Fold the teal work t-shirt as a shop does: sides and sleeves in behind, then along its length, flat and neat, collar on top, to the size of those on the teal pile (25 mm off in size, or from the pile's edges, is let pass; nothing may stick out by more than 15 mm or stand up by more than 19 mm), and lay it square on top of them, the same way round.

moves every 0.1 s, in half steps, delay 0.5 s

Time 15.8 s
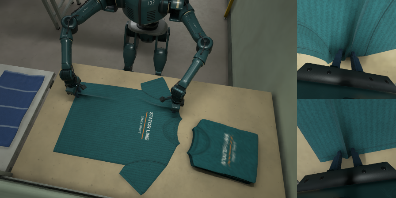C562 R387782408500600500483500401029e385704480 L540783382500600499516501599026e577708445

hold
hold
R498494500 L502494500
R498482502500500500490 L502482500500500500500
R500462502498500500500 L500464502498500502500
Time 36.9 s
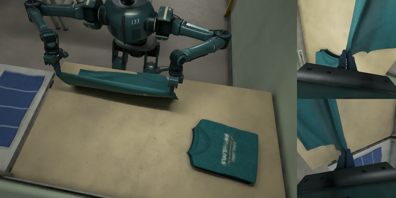C562 R374730412493594467481466408003e337688493 L530732380493594467519534592004e595692440

R492528462502500498500 L494526463502500500500
R491528464 L493528465502500498500
R491528464502500500500 L492528462502500498500
R491530464504500501500e512498463 L492528462
R492530462e514494462 L494528463502500500500
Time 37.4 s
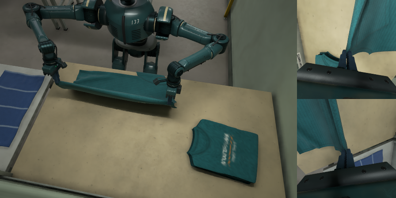C562 R372738401494595470481469407003e338688484 L528739370494595470519531593004e590692433

R494528463502500500500e514500464 L496530463
R491528464502500500500 L493530465502500498500
R491530464 L493530465e475500476
R491530464502500500500 L493528465502500498500
R493530465 L494528463
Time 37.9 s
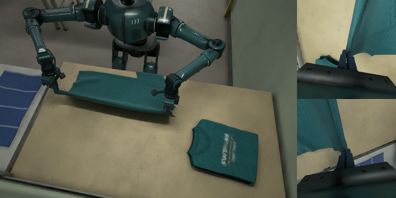C562 R369746391495596472481472406003e341688475 L525747359494596472519529594004e584693425

R493530465502500500500 L494532463
R491532466502500498500 L493532465502500500500
R491532466 L493530465502500498500
R491530464502500500500 L493530465502500498500
R491530464 L493528465
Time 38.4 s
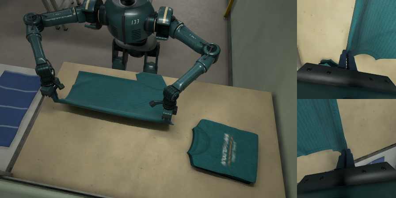C562 R367754381495597474481474405003e345689465 L523755350495597474520526595004e577694418

R491530464502500500500 L496528463
R491528464502500500500 L494528463502500500500
R492528462502500500500 L494530463
R492528462 L494528463500500498500
R492528462 L494526463500500498500
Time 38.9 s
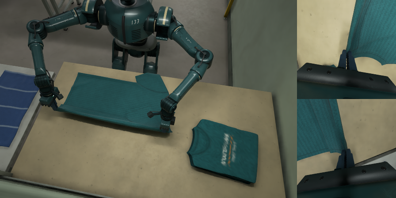C562 R365763371496597476481476405003e350693456 L521764340495597477520524595004e568698411

R493524467502502500500 L493524465
R494522471 L495520469
R495516479 L497516477
R496512485 L498510486
L499504494
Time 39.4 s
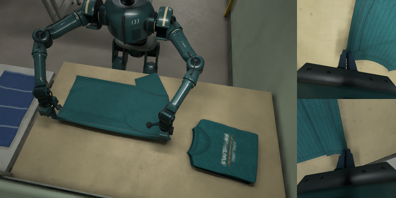C562 R363771361496598478481478404003e357699446 L520772329495598478520522596004e558703406

hold
R498498500
L500500500
hold
hold
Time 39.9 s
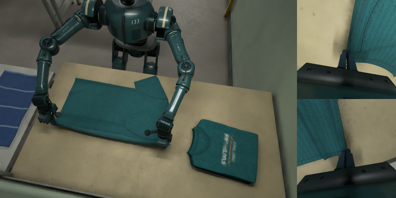C562 R362776354496598479480479404003e366705439 L518777322495598479520522596004e547707402

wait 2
R500506498 L498504498
R503510494 L495510495
R503512492 L493512493
R503510492 L495510495
L496506497
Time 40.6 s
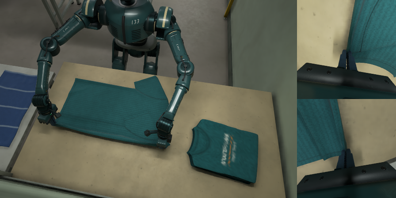C562 R362776353496598479480479404003e366705438 L518777322495598478520522596004e547707402

R502502500
hold
R500500500
hold
R500500498502498500537 L500500498502500500536
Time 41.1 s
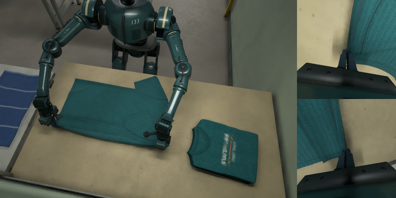C562 R363779352496598479480479404003e369707437 L517780321495598479520522596004e544709402

R498500498 L498498498
R499498494498500500500 L499498496500500500500
R499496492 L497496493496500499500
R499494492496500501500 L497492491
R499492492496500501500 L498490490496500501500
R497484491496500501500 L497486491494500501500
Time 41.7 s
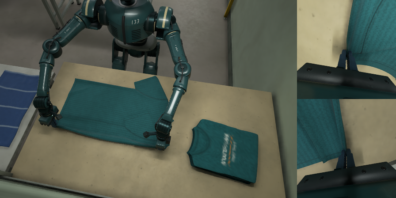C562 R363779352496598479481479404009e369707436 L517780321495598479520522596011e543709401

R499478492496500501500 L499478494494500501500
R501466496496500501500 L501466496
R500454502 L502454502
R502442512502500498500 L502442512502500500500
R505436523506500499500 L504436525506500499500
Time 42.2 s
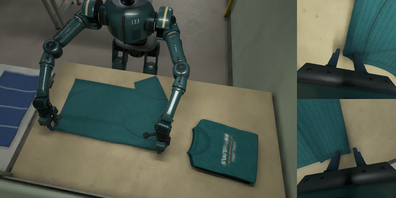C562 R362777350495597477481476405040e370707436 L516778319495597477519524595040e542709401

R505448523506500499500 L507448523506500499500
R502476512 L502476512
hold
hold
hold
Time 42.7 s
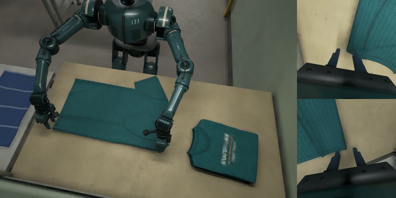C562 R362767350495597475481475405040e366701438 L516768319495597475519526595040e547703402

B499498500
B498494500
R500500502 L500500500 B497487500
B496480500
B494475500
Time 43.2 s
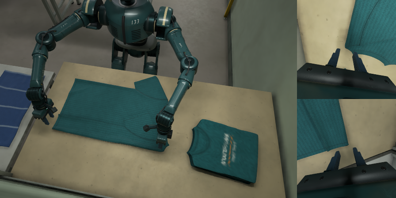C562 R363760353495597478481477404040e363697440 L517761322495597477520523595040e550699403

R498500500 B492471500
B492468499
B492466499
B492466500
B492468500
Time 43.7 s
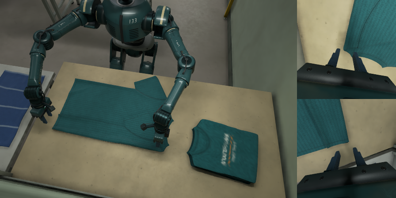C562 R358760355495597478481477404040e359697442 L512761324495597477520523595040e545700405

B492471500
B493475500
B495481500
B497487500
hold
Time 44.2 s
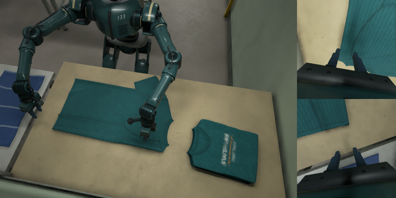C562 R342760363495597478481477404040e342697450 L495761332495597477520523595040e529700412

hold
hold
hold
hold
hold
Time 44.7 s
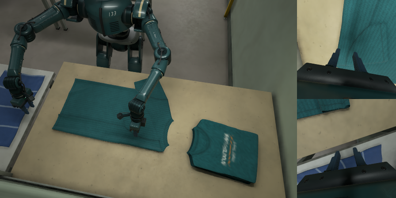C562 R330760369496597478481477405040e331697456 L484761338495597477520523595040e517700418

hold
R507500507 L504500513
R514500516502500500500 L508500528502500500500
R522500528504500499500 L515500547504500499500
R529500537504500499500 L519500562506500499500
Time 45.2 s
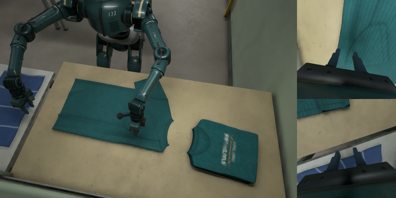C562 R330760369495597478481477405040e331697456 L484761338495597477520523595040e517700418

R536500544506500499500 L521500572506500499500
R541500549506500499500 L524500583506500499500
R543502551506500499500 L525500587506500499500
R542502553507500497500 L525502587508498499500
R543500551509500497500 L523502586508498499500
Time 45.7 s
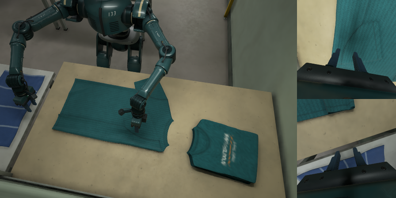C562 R334760373496598480481479404040e328695458 L486761345496598479520521596040e524699421

R541500551508500499500 L523500586508500499500
R541502553506500499500 L524500585508500499500
R541502553507500497500 L522500584509500497500
R541502553509500497500e492490513 L520500584509500497500e538494544
R542502553509500497500e495490509 L519502586508500499500
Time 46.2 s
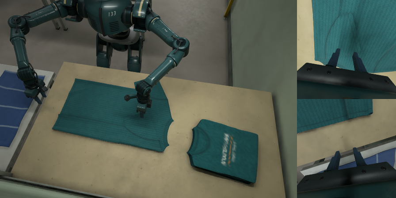C562 R345760387497599485481485403040e322693465 L493761368497599484519516597040e542697431

R541504553506500499500e492496511 L521504586508500499500
R539506552504500499500e492498511 L522506584506500499500
R539512552504500499500 L520510584506500499500
R541516553504500499500 L518516584
R541520553504500499500 L518522582504500499500
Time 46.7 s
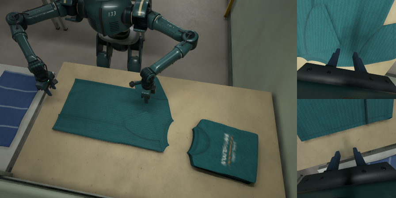C562 R356761401498600491480491402040e319691469 L499761391498600491520510598040e554697444

R539524552504500499500 L518528582506500499500
R536528554504500499500 L518532582
R537528552504500499500 L516534579504500501500
R533526548504500499500 L515530573504500501500
R530524543e505504493 L513528563504500499500
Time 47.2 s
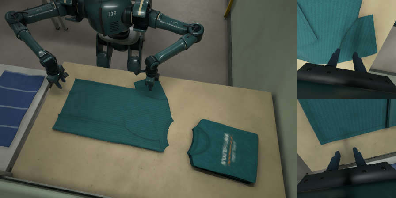C562 R367764416499600495480495402040e317690472 L504764414499600495520505598040e564698459

R521520532502500500500 L509522548
R515512521502500500500 L505514531502500500500
R508508511 L504508517
hold
R500500500 L500500500
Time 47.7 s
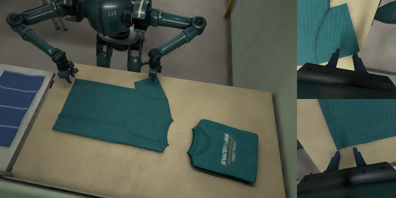C562 R377771430500600499480499402040e317694472 L509772435500600498520502598040e569700475

hold
hold
hold
R500504500 L500504500
R500508500 L502508500
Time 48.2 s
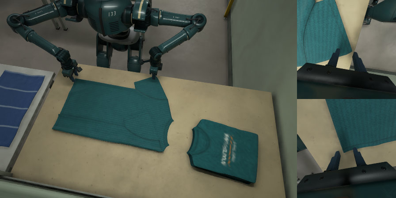C562 R379774434500600500480500402040e318694470 L510775441500600500520500598040e570700481

R500514500 L502512500
R502520500 L502516500
R502524502 L502520498
R500526502 L502522500
R500524500 L500522500
R500520500 L500520500
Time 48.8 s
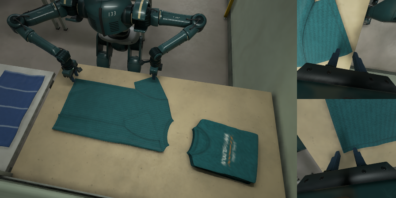C562 R379775434500600500480500402040e318695470 L510776441500600500520500598040e570700481

R500516500 L500516500
R500510500 L500512500
R500506500
hold
hold
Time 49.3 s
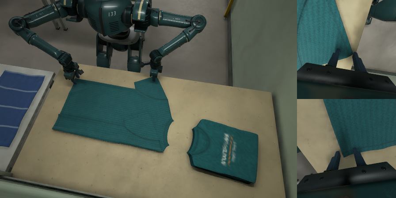C562 R380781434500600500480500402040e319698469 L510782441500600500520500598040e570700479

R500504500502498500460 L500504500500500500490
L500504500500500500490
L500504500500500500490
L500504500500500500490
L500504500500500500490
L500504500500500500490
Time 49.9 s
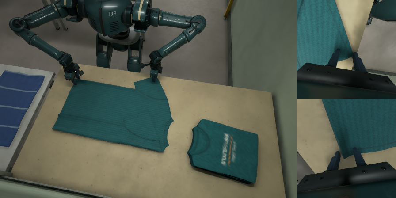C562 R380783434500600499480499402040e319699469 L510783441500600500520500598040e570700478

L500504500500500500492
L502504500502500500494
hold
hold
hold
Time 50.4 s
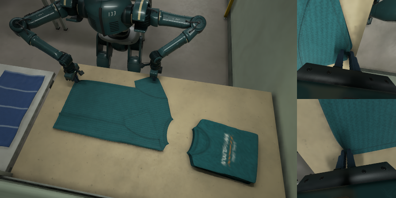C562 R380783434500600499481499402003e319699468 L510783441500600500520500598017e570700478

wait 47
R500494502 L501484496
R500486500 L499462492
R498480498 L498450490
R499480496 L498448486
R499478492500502498500 L497446481
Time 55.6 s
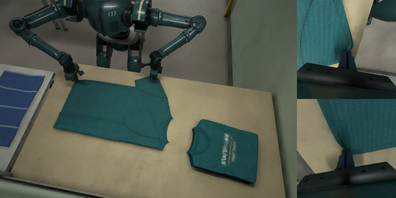C562 R380783434500600500481500402002e319699468 L510783441499600500520500598003e570700478

R497478491 L496444475
R498478490502500500500 L494444471
R498478488 L493444465
R496478485502500500500 L492444458
R496478485504500499500 L491442452498500498500
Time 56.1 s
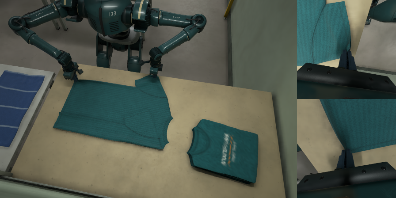C562 R380778433500600500481500402002e319697469 L510772438499600500520500598003e570700480

R497478481 L488444448
R495480479504500499500e507484493 L489450442
R493482479 L488454435e478482446
R493484477504500501500 L486458431e474476443
R494486475506500499500 L485464425498498500500e472478443
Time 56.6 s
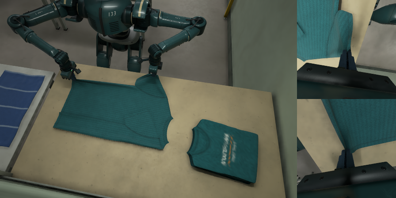C562 R379772430500600502480502402002e319695469 L508756429500600500520500598003e569699474

R494490473506500499500 L484472421e468482443
R494490473506500499500 L484480419
R494494473506500499500 L484488417
R494498473508500499500 L484496417
R494502471508500499500 L484504417
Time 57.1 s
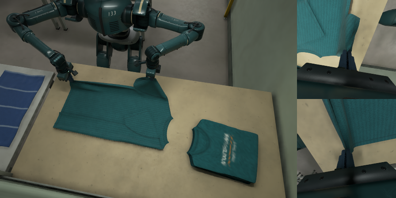C562 R377767424501600506480506402002e320691467 L504743412500600500520500598003e564695459

R494504473509500497500 L484514417496500501500
R494506475509500497500 L484522419
R494510475508500499500 L485530423
R494512475508500499500 L487536427e452502458
R493514477510500498500 L488542433
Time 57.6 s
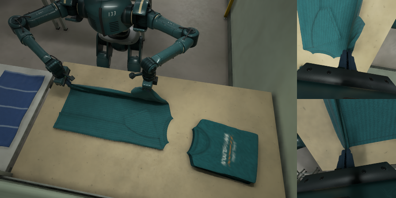C562 R376765416502599513480513403002e324691463 L500739389500600500519500598003e554691443

R495516481510500498500 L487544439496502499500
R495518481510500500500 L490552446
R496518483510500500500 L491554450
R496518485510500498500 L493556456
R496520489509500497500 L494554463496500499500
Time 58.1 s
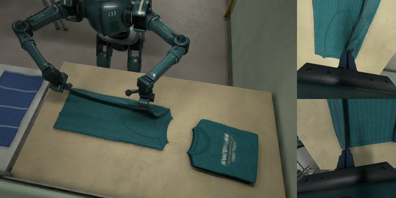C562 R374767409504598521481521404002e329694458 L496746368499600499519502598003e541692431

R497520491509500497500 L495554469
R497518491510500500500 L496554475
R499518494510500500500 L495552479498500502500
R499518496509500497500 L497548481
R498516498509500497500 L498544488498500500500
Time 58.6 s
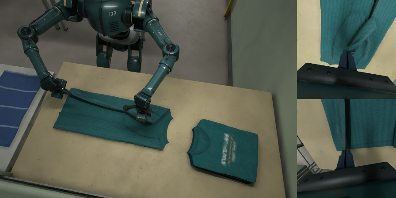C562 R373772405506595531481531407002e335699453 L493760354499600497520503598003e528697423

R499512496508500499500 L497540491
R500508498 L499524496
L500508498
hold
hold
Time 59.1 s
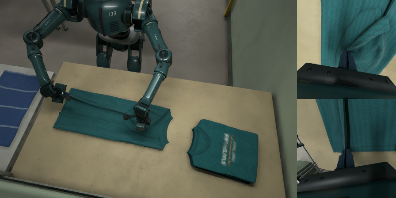C562 R372777403508592539482540410002e341704449 L492774348499600496520505598003e520705419

hold
R498504490510500498500 L501502504
R495506483519500497500 L501504506
R498506488514500498500
hold
hold
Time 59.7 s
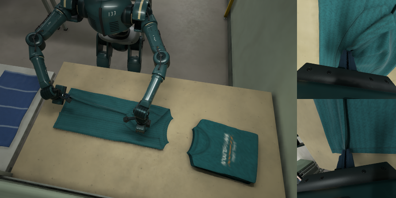C562 R372779402508591541482542411002e343706447 L491779347499600495520505598003e517708419

hold
R501496496498500500537 L499500496500500500537
R499494494494500499500 L498500490
R498492490492500501500 L498500486496500501500
R498494486488500502500 L496500483491500503500
